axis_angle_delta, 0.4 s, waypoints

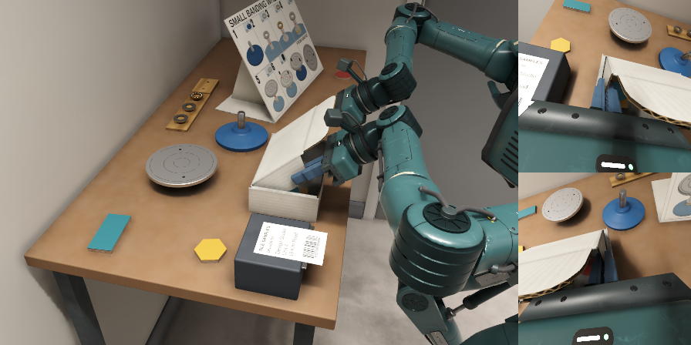R 503 -93 106, 78 0 -62, 0 -100 -1, 3. L 502 101 104, 77 0 -63, 1 -100 0, 3. Base. Camera 421 780 609, 19 -79 -59, -97 -24 1

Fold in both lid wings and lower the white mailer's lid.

right position: -0.2 0.0 -0.5; rotation: -0.29 -0.91 0.30 3.3; gripper: 0.5
left position: -0.3 0.1 -0.5; rotation: 0.31 -0.90 -0.30 3.3; gripper: 0.5
base: 0.0 0.0 0.0
